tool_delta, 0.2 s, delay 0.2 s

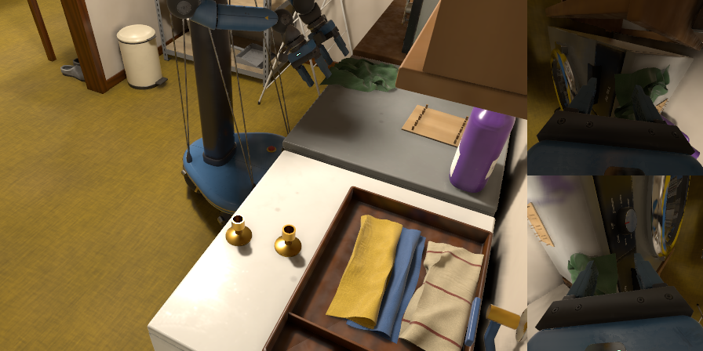R 189 751 1326, 58 76 -30, -68 65 35, 66. L 271 751 1483, 58 76 -30, 67 -65 -35, 64. Base. Camera 1610, 0 67 74, 100 0 0

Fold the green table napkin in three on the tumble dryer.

R497497504509500500484 L498502504491500500486 B500500500
